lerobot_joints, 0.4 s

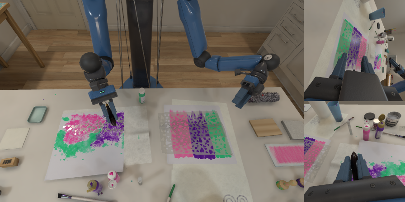R joints -5 17 121 14 -90 167, 614 -112 154, 70 31 -65, 41 -91 1, 19. L joints 47 26 97 61 -109 -1, 538 437 132, 59 -58 -56, 2 -68 73, 40. Torso joints 511. Camera 918 9 687, -58 6 -81, 5 100 4
{"right_j1.pos": -5.4, "right_j2.pos": 16.6, "right_j3.pos": 121.2, "right_j4.pos": 13.9, "right_j5.pos": -89.6, "right_j6.pos": 167.3, "right_grip.pos": 20, "left_j1.pos": 47.1, "left_j2.pos": 26.2, "left_j3.pos": 96.7, "left_j4.pos": 61.3, "left_j5.pos": -109.1, "left_j6.pos": -0.5, "left_grip.pos": 42, "t1.pos": 510.8}

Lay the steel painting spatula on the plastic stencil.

{"right_j1.pos": -16.1, "right_j2.pos": 21.2, "right_j3.pos": 113.3, "right_j4.pos": 11.9, "right_j5.pos": -86.0, "right_j6.pos": 168.6, "right_grip.pos": 17, "left_j1.pos": 47.2, "left_j2.pos": 26.2, "left_j3.pos": 96.7, "left_j4.pos": 61.4, "left_j5.pos": -109.1, "left_j6.pos": -0.6, "left_grip.pos": 42, "t1.pos": 510.8}
